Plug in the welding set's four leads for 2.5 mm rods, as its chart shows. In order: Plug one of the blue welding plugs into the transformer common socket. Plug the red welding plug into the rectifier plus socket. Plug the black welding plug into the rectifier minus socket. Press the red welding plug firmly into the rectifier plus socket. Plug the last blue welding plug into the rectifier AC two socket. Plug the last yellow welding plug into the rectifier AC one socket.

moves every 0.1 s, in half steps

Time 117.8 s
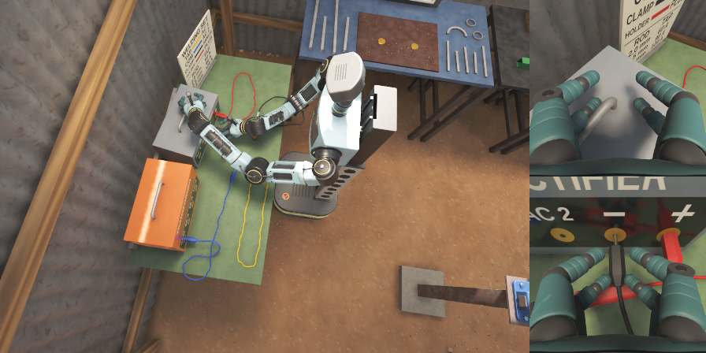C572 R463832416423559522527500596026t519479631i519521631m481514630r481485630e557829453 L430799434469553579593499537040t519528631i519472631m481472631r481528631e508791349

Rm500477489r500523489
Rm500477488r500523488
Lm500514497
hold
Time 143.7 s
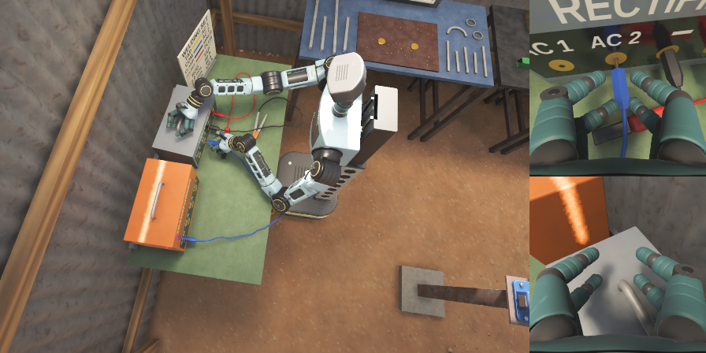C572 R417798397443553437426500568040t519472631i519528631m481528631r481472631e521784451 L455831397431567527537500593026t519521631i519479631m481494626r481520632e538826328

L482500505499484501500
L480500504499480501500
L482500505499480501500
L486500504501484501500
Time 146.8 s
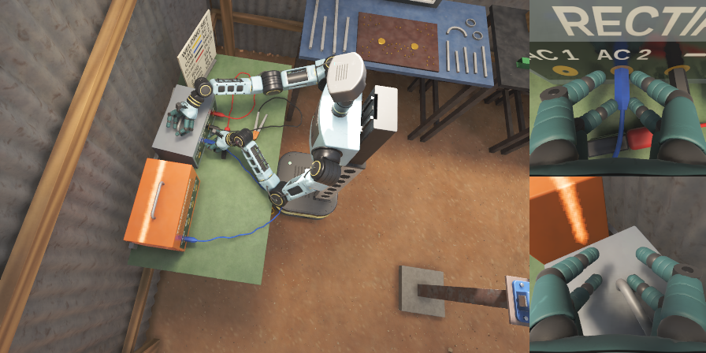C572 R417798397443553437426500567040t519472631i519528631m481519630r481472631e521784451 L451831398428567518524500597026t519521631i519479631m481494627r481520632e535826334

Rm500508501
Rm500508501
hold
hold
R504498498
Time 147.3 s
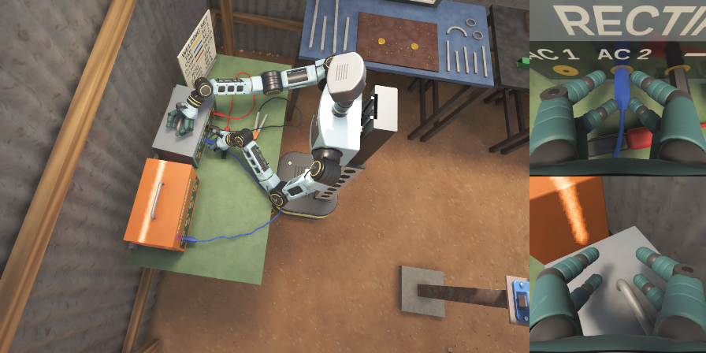C572 R417798397443553437426500568040t519472631i519528631m481528631r481472631e521784451 L451831397428567518524500597026t519521631i519479631m481494627r481520632e536826334

R507498498
hold
R506498500
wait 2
Rt500504499i500495499m500495500r500506499 Lm500508496r500487496
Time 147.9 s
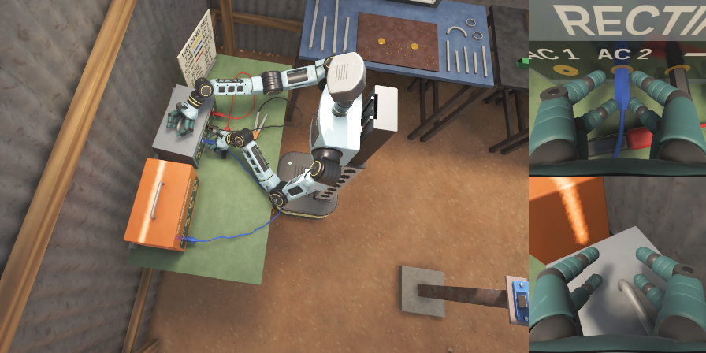C572 R417798397443553437426500568040t519472631i519528631m481528631r481472631e521785451 L451831397428567518524500597026t519521631i519479631m481494627r481520632e536826334

Rt500514496i500479494m500480495r500521494 Lm500499500r500501500
Rt500506499i500491498m500492499r500509498 Lr500501500
Rt500498501i500503501m500503501r500496501 Lm500499500
R503484497i500510503m500508502 L503498500
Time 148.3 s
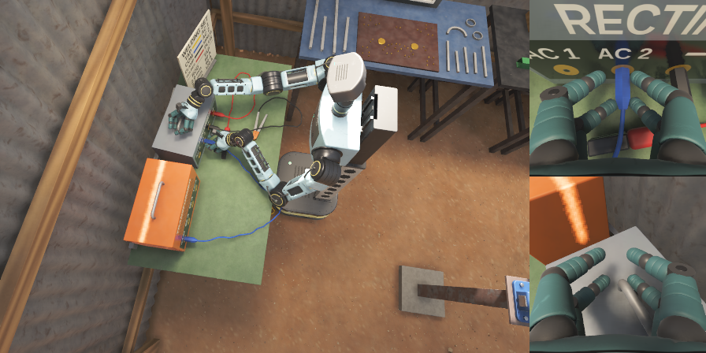C572 R417798397443553437426500568026t519477630i519520630m481521630r481480630e521785451 L451831397428567518524500597026t519521631i519479631m481492627r481522632e536826334

R498460493499500501500 L506498500
R507442490499496501500m500503501 L510490498
R529440486501492499500m500501500 L514474496
R560462487507494495500 L520464481499504499500
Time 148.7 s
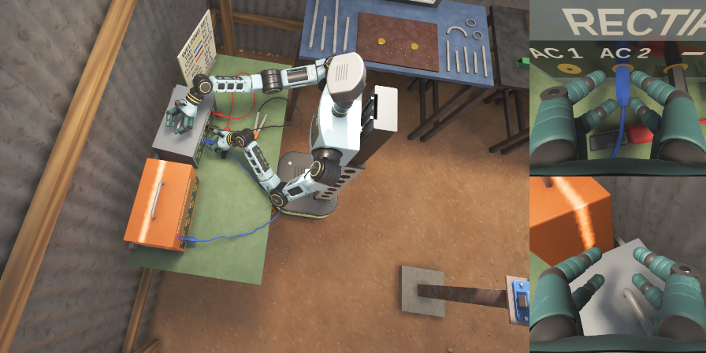C572 R419789395445553436424500565034t519475631i519525631m481526631r481475631e521780450 L452828397428567518524500597026t519521631i519479631m481492627r481522632e536826334

R590502492510502492500 L527464455499508499500
R612532498510506492500e535616542 L533468425498514496500m500491502r500501499e517494430
R622544502507506493500 L537470402498520496500m500489503r500500499e528488406
R625544507505500494500 L538468389498524496500m500489503e538480395
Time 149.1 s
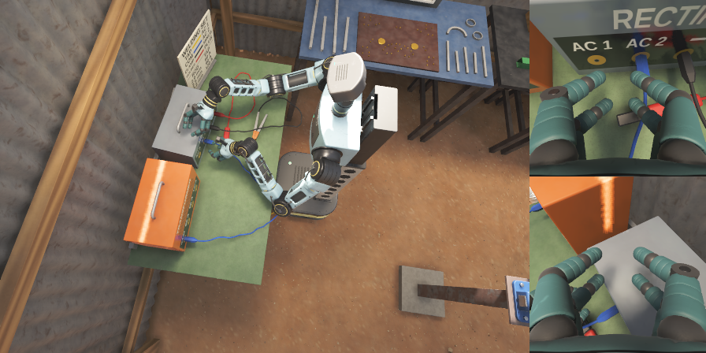C572 R438793394445558441427500568034t519475631i519525631m481526631r481475631e526798456 L458823383431569524533500594026t519521631i519479631m481485629r481522631e539825323

R625540516504496496500 L539468385497524497500m500493502e548476393
R624534523504490496500 L539468385499524499500
R623532530504484496500 L541468386499522499500
R622528535504478496500 L543468386500520500500
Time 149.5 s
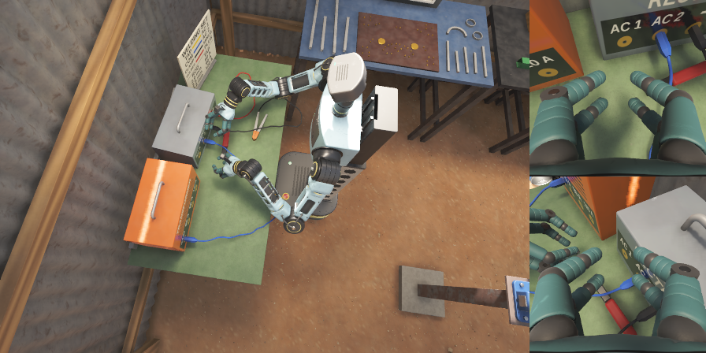C572 R460799398449561439423499564034t519475631i519525631m481526631r481475631e536813464 L465817362436569534547500588026t519521631i519479631m481480630r481521631e549820304

R621524539504474496500 L543468386500518503500m500499501
R620520540504470496500 L546468388502514504500
R620518543503468497500 L548468387502510504500
R620518546503466497500 L549468388502506507500
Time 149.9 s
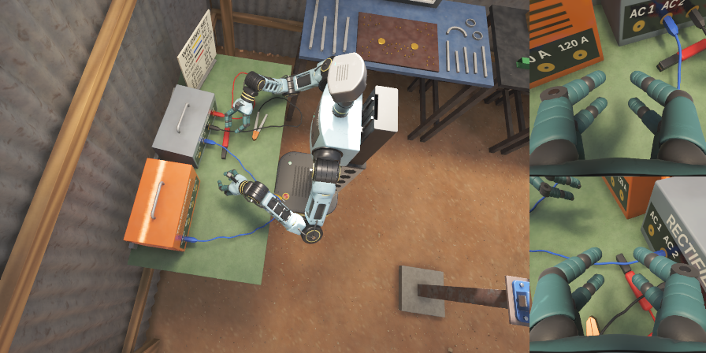C572 R482803405461562432413499549034t519475631i519525631m481526631r481475631e546821473 L473812342438567541554500584026t519521631i519479631m481479631r481521631e564816294

R619516550503462497500 L552468388503504508500
R610514548503462497500 L551472398503500508500
R596510543503466497500 L546476410505498507500
R575508533501472499500 L537482429503496505500
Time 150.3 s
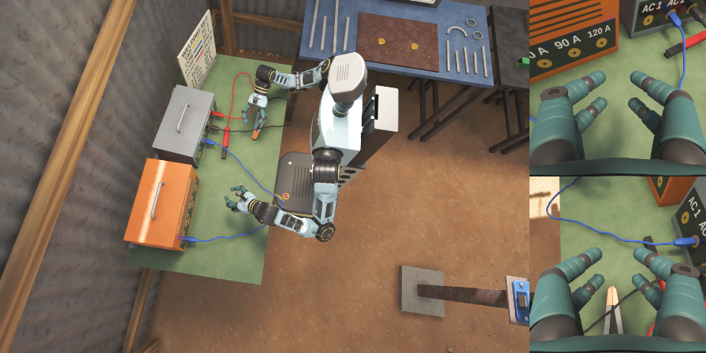C572 R501805413476563426405499530034t519475631i519525631m481526631r481475631e557825482 L482806324435562543555500583026t519521631i519479631m481479631r481521631e577819296

R555506525501478499500 L528488447503496505500
R538504518501484499500 L519492466
hold
hold
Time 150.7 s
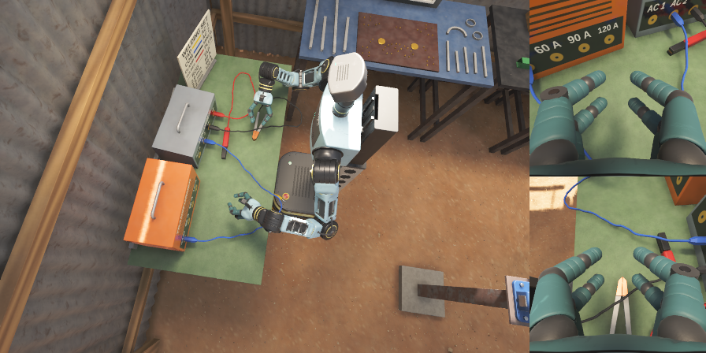C572 R507806415483564425402499522034t519475631i519525631m481526631r481475631e561826485 L485805318433560543554500584026t519521631i519479631m481479631r481521631e581820298

hold
hold
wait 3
R500500503
hold
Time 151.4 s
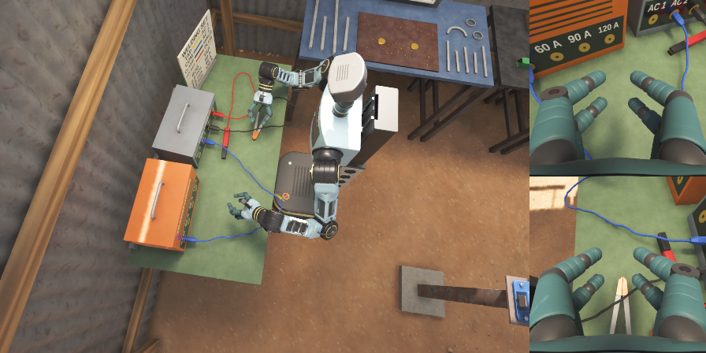C572 R507806416483564425402499521034t519475631i519525631m481526631r481475631e561826485 L485805318433561543554500584026t519521631i519479631m481479631r481521631e581820298

hold
hold
hold
B496503500
B488509500
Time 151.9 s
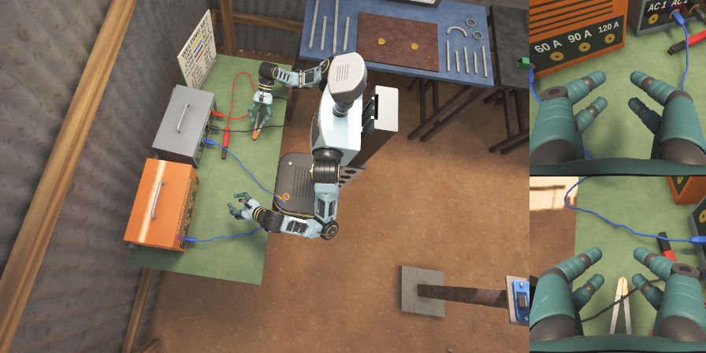C572 R507806415483564425402500521034t519475631i519525631m481526631r481475631e561826485 L485805318433561543554500584026t519521631i519479631m481479631r481521631e581820297

B478516500
B470522500
B463527500
B458532500
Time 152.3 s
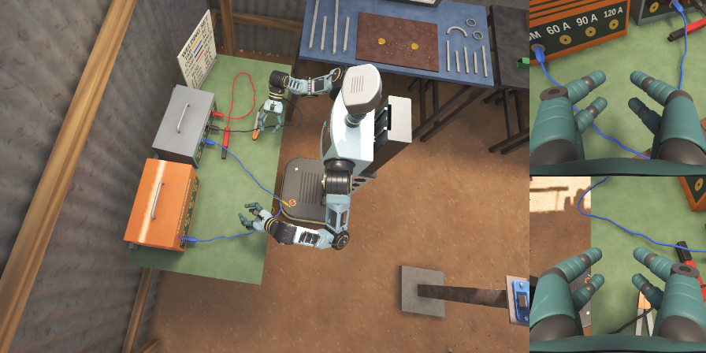C572 R520806403483564425402499521034t519475631i519525631m481526631r481475631e572826474 L498805305433561543554500584026t519521631i519479631m481479631r481521631e593820287

B453536500
B449538500
B447539501
B446540501
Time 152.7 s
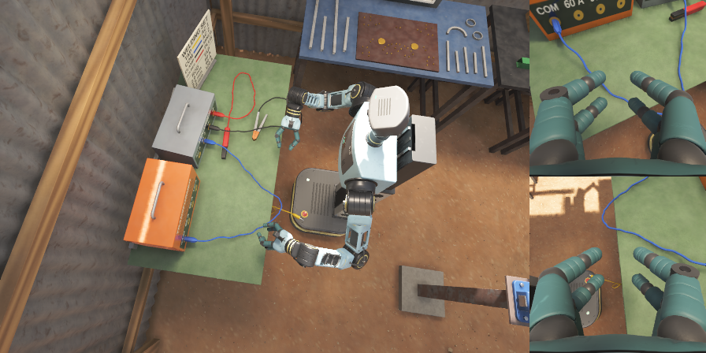C572 R540806383483564425402499521034t519475631i519525631m481526631r481475631e592826455 L518805285433561543554500584026t519521631i519479631m481479631r481521631e612820268

L501498501 B447540500
B450538500
B454534500
B458531500
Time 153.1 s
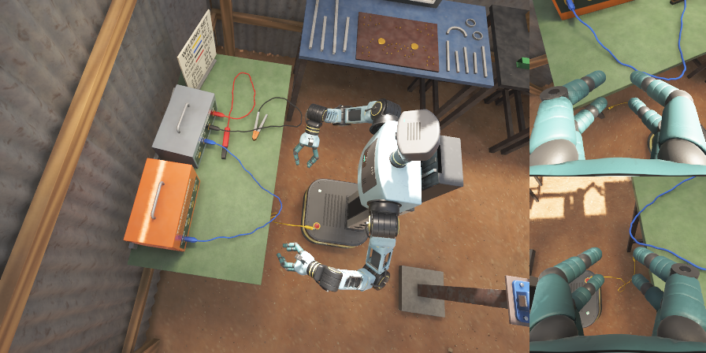C572 R559806364483564425402499521034t519475631i519525631m481526631r481475631e611826436 L538805266433560543554500584026t519521631i519479631m481479631r481521631e632820249

B464526500
B472521500
B480515500
B489509500
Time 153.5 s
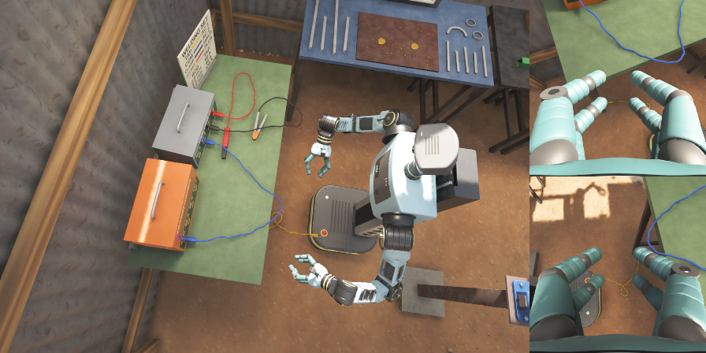C572 R569806355483564425402499521034t519475631i519525631m481526631r481475631e623826425 L548805257433560543554500584026t519521631i519479631m481479631r481521631e643820238

hold
hold
hold
hold
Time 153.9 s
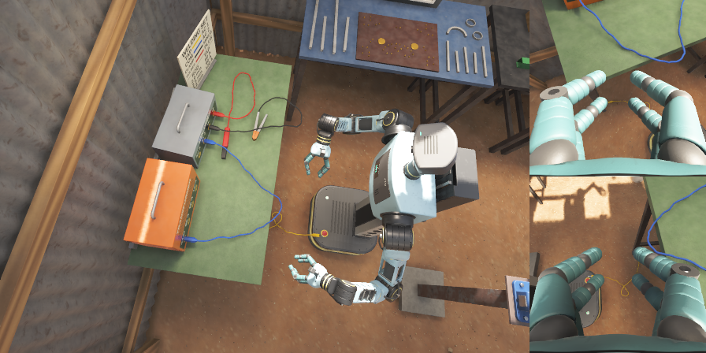C572 R569806355483564425402499521034t519475631i519525631m481526631r481475631e624826424 L547805257433561543554500584026t519521631i519479631m481479631r481521631e644820237

hold
hold
hold
hold
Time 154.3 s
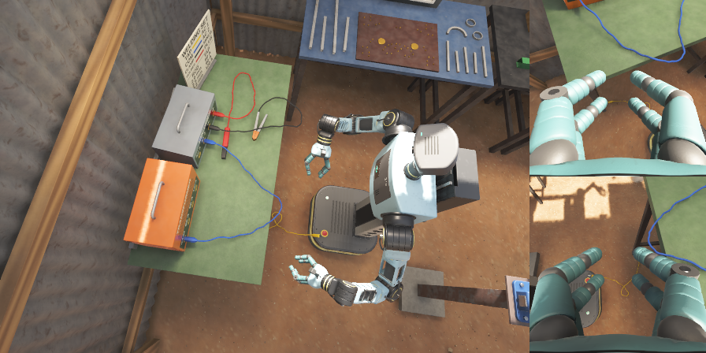C572 R570806355483564425402499521034t519475631i519525631m481526631r481475631e623826424 L548805257433561543554500584026t519521631i519479631m481479631r481521631e644820237

hold
hold
hold
hold
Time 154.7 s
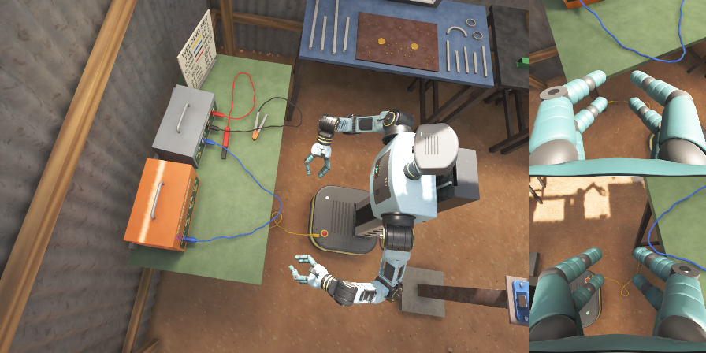C572 R570806355483564425402499521034t519475631i519525631m481526631r481475631e623826424 L548805257433561543554500584026t519521631i519479631m481479631r481521631e644820237

hold
hold
hold
R501504501 L501504501
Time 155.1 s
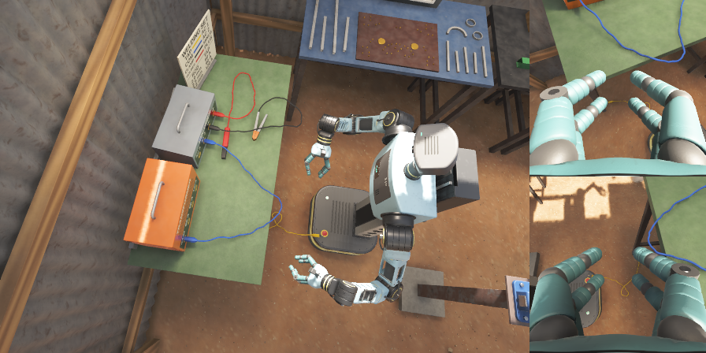C572 R570806355483564425402499521034t519475631i519525631m481526631r481475631e624826424 L548805257433561543554500584026t519521631i519479631m481479631r481521631e644820237

R501516501e500518500 L501516501e500518500
R501534501e500534500 L503532503e499534499
R501548501e501548501 L504548501e500548500
R501560501e507554501 L501558501e504554504
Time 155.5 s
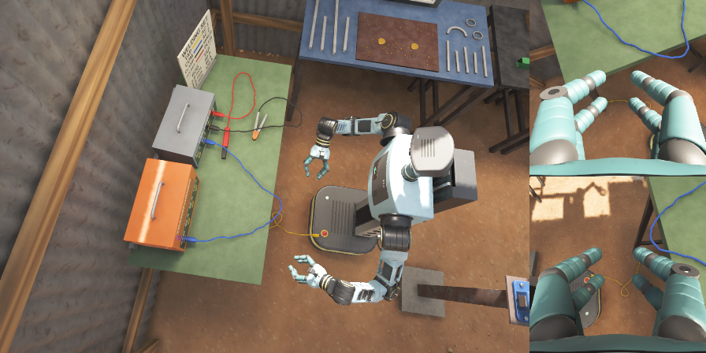C572 R569813355483564425402499521034t519475631i519525631m481526631r481475631e624831424 L548812257433561543554500584026t519521631i519479631m481479631r481521631e644825237

R504558501e506554500 L501558501e504554504
R504554501e504552501 L501554501e501552501
R501548501e500550500 L503548500e500550500
R501548501e500548500 L503548500e500548500
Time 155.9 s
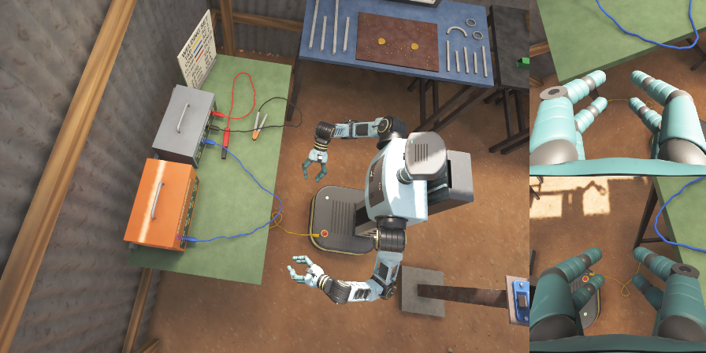C572 R570822355483564425402499521034t519475631i519525631m481526631r481475631e625840424 L548821257433561543554500584026t519521631i519479631m481479631r481521631e645835238

R501546501e499548499 L501546501e499548499
R501546501e499548499 L503546503e499548499
R501548501e500548500 L503546503e499548499
R501548501e500548500 L501546501e500548500
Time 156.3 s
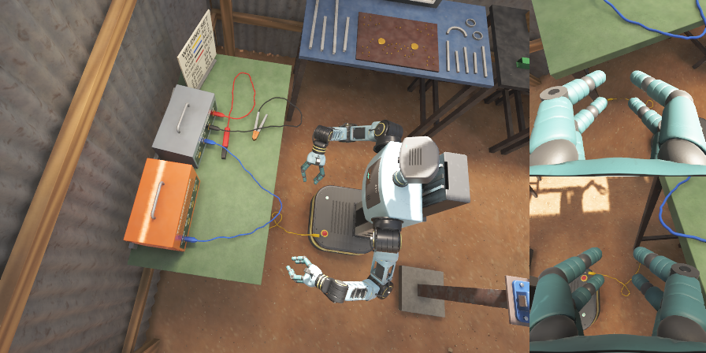C572 R569830355483564425402499521034t519475631i519525631m481526631r481475631e625849424 L548830257433561543554500584026t519521631i519479631m481479631r481521631e645843238

R503544500e497546500 L501542501e497546497
R503532500e489544498 L501532501e493544493
R501518501e489528498 L503518500e493528493
R501506501
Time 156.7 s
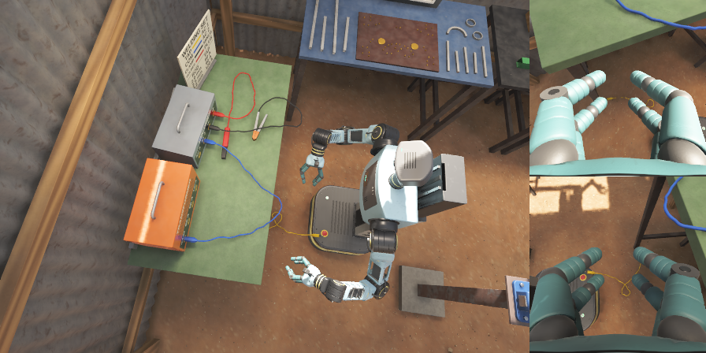C572 R569837355483564425402499521034t519475631i519525631m481526631r481475631e624857424 L548836257433561543554500584026t519521631i519479631m481479631r481521631e644851237

hold
hold
R504490525500508500500t500497500i500503500m500502500r500497500 L509524505498498496500
R504478552499518501500 L516552512495496490500
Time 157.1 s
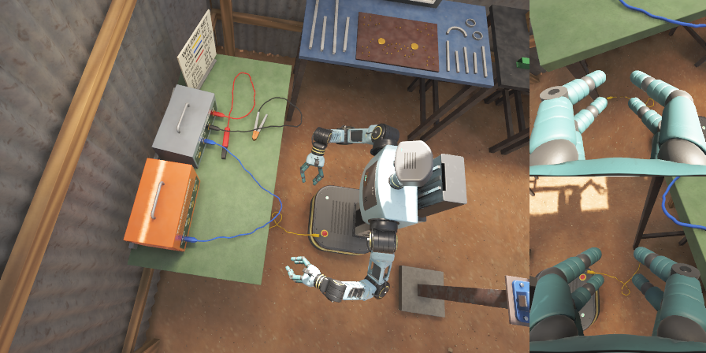C572 R570836357481564426403499524036t519474631i519526631m481527631r481474631e624857425 L548839257433562542553500585026t519521631i519479631m481479631r481521631e645851237

R506466580497530500500 L528584520489494485500
R507458597497538500500e542484561 L534602525488492481500
R507454609497542500500e545478564 L538614529487492478500
R507452611496542502500e543480554 L540616533487492478500
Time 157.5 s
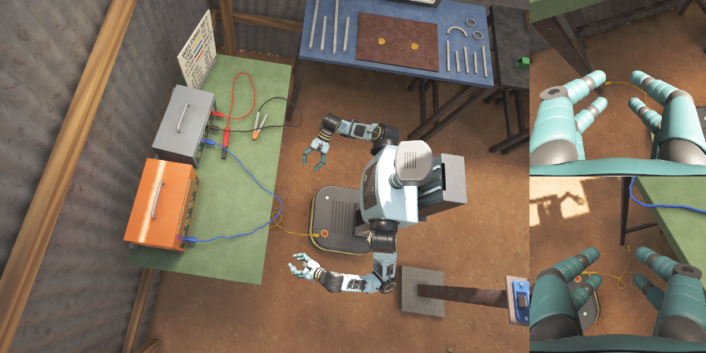C572 R570828374464562431411500546039t519472631i519528631m481528631r481472631e630855434 L554858261439572534549500587026t519521631i519479631m481479631r481521631e654853243

R507452611496542502500e545478551 L542616535489490479500
R507452609497542500500e544474553 L542614537489490479500
R507456597499538501500e535476542 L545612540489490479500
R504464582499532501500 L545610543489490479500
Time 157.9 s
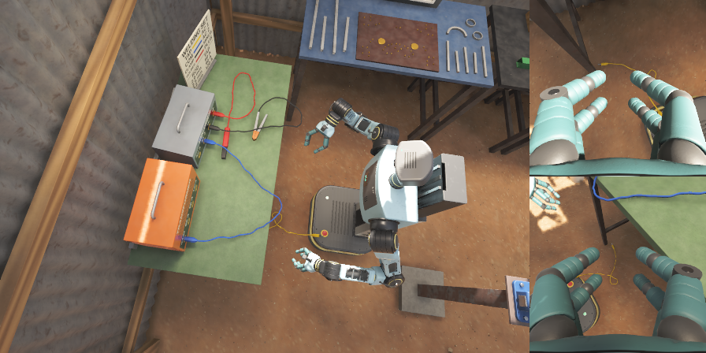C572 R571820393447561440425500566039t519472631i519528631m481528631r481472631e638851442 L562879268447581525543500590026t519521631i519479631m481479631r481521631e664853249

R503474562499524501500 L546610544492490479500
R504482544500518500500e517488518 L545608546493490481500
R503490524500510500500e514488515 L548608548493490481500
R502494510 L547606550492490482500
